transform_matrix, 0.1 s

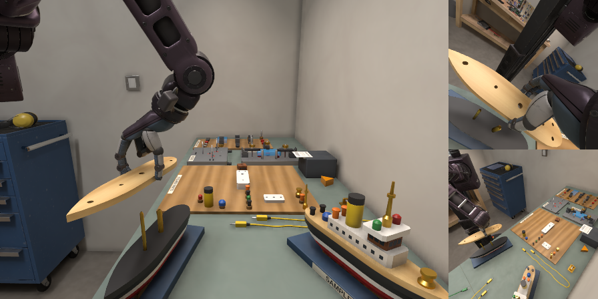R 161 -446 196, -7 -1 -100, -35 94 1, 53, tips 13 6 105, 20 72 105, 5 72 105, -9 35 47, -18 35 43. Base. Camera -110 -840 357, 77 58 -26, 60 -80 -1
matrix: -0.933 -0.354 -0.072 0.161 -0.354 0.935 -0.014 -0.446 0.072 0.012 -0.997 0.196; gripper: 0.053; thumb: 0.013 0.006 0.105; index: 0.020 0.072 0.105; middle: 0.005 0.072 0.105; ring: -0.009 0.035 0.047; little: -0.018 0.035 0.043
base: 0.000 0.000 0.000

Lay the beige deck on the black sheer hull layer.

matrix: -0.920 -0.386 -0.071 0.161 -0.386 0.922 -0.015 -0.445 0.072 0.013 -0.997 0.183; gripper: 0.038; thumb: 0.015 0.036 0.100; index: 0.019 0.057 0.104; middle: 0.005 0.057 0.103; ring: -0.009 0.036 0.047; little: -0.018 0.034 0.043
